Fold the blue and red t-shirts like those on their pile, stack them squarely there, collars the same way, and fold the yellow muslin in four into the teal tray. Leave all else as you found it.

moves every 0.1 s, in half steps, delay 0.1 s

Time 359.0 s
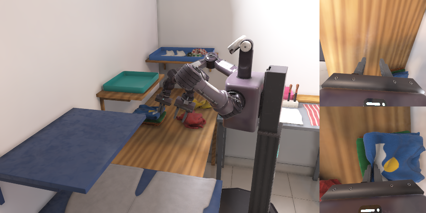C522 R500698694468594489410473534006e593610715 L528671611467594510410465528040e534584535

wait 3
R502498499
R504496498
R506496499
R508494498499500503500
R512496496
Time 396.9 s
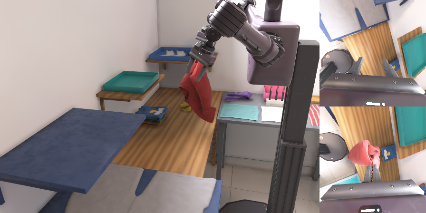C522 R561587647466594504417468545002e638521695 L540591558459590511436462567060e559521479

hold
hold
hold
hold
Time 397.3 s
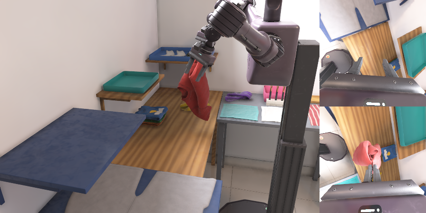C522 R561587647466594504417468545002e638521694 L539591559459591511436463567060e558521479

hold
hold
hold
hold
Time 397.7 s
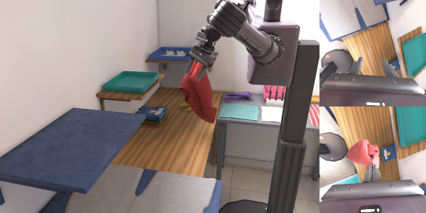C522 R561587647466594504417468545002e638521694 L540591558459590511436463567060e559521479

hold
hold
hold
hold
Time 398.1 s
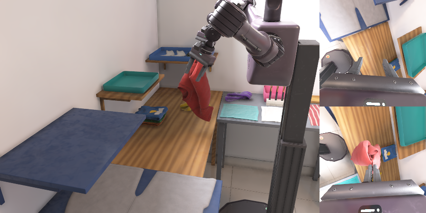C522 R561587647466594504417468545002e638521694 L539591559459591511436463567060e558521479

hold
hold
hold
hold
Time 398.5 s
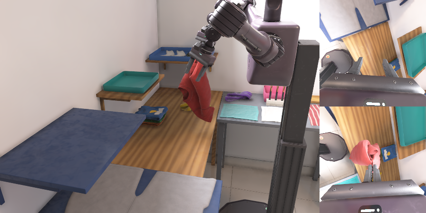C522 R561587647466594504417468545002e638521694 L540591559459591511436463567060e559521479

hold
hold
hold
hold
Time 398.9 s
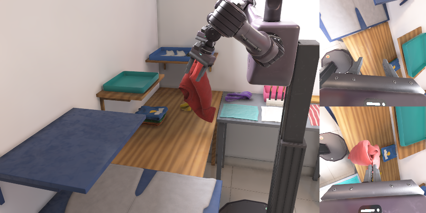C522 R561587647466594504417468545002e638521694 L540591559459591511436463567060e559521479

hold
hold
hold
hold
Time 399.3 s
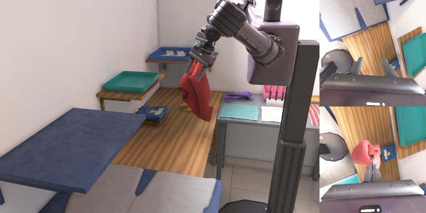C522 R561587647466594504417468545002e638521694 L539591559459591511436463567060e559521479

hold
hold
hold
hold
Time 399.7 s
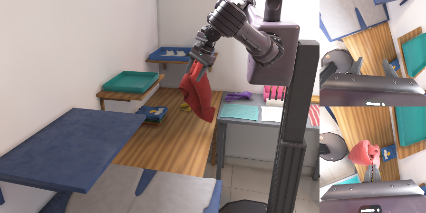C522 R561587647466594504417468545002e638521694 L539591559459591511436463567060e559521479

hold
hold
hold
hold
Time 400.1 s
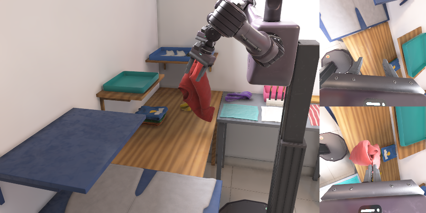C522 R561587647466594504417468545002e638521694 L539591559459591511436463567060e559521479

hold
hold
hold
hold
